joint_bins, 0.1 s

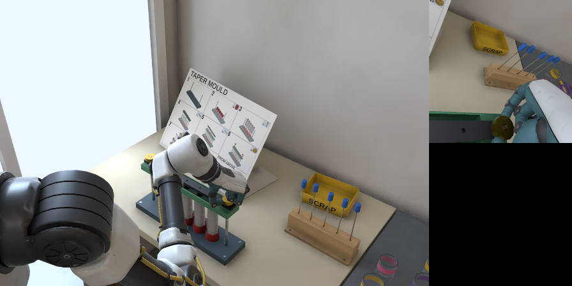R joints 12 23 100 -13 -100 70, 428 -450 951, 1 0 -100, 24 -97 0, 13, tips 16 27 107, 17 67 108, 7 45 63, -10 42 56, -22 42 51. Torso joints 431. Base. Camera -426 -314 1729, 82 -10 -56, -10 -99 1

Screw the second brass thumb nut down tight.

124 130 133 132 133 119 45 128 128 128 128 128 128 128 128 128 128 128 128 128 128 128 128 128 128 128
